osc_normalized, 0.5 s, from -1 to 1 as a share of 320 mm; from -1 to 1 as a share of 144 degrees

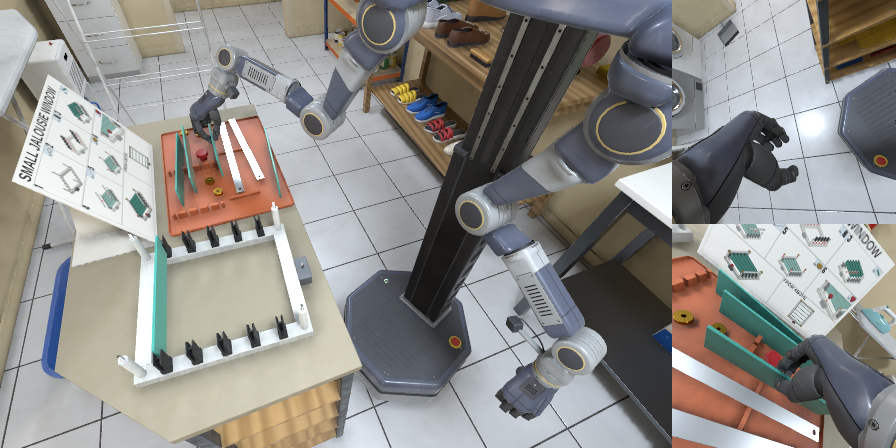R 313 -662 925, 0 2 -100, 94 -34 0, 0, tips 15 39 124, 23 54 125, 6 54 125, -10 40 59, -20 38 56. L 151 348 706, -42 0 -91, -91 0 42, 38, tips 15 -20 124, 21 -73 125, 4 -74 125, -12 -74 122, -28 -76 110. Base. Camera 614 228 1547, -44 -47 -77, -75 67 1

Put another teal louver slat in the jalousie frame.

[0.129, 0.193, 0.193, -0.003, 0.002, -0.004, 1.00, 0.000, 0.000, 0.000, 0.000, 0.000, 0.000, 0.000, 0.000, 0.000, 0.000, 0.000, 0.000, 0.000, 0.000, 0.000, 0.000, 0.000, 0.000, 0.000, 0.000, 0.000, 0.20, 0.000, 0.000, 0.000, 0.000, 0.000, 0.000, 0.000, 0.000, 0.000, 0.000, 0.000, 0.000, 0.000, 0.000, 0.000, 0.000, 0.000, 0.000]
